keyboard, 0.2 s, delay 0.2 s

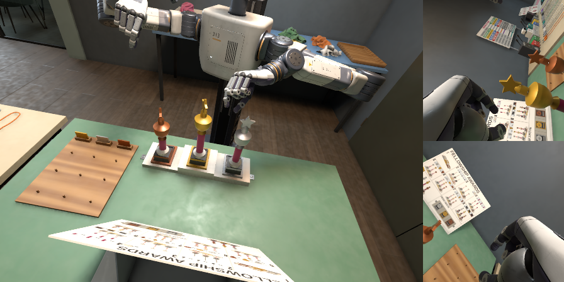R -206 246 640, -21 92 -34, 17 -31 -93, 22, tips 15 21 124, 15 73 126, 6 43 74, -10 40 66, -21 39 59. L 102 333 501, -35 71 -61, 86 50 8, 8, tips 15 -31 124, 16 -64 125, 6 -43 74, -10 -41 66, -21 -39 60. Base. Camera 1417, 8 69 72, 99 -12 0

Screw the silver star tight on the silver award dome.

L> d5 s2 i4 q7 j1 z2
